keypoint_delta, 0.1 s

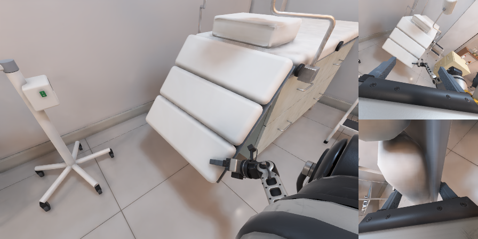R 177 608 458, -61 54 57, 76 60 25, 81. L -299 -16 114, 61 37 70, 79 -29 -54, 110. Camera 1007, 0 62 79, 100 0 0

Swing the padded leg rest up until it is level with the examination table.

R476463477513503495440468476 L499500498500500500500500500
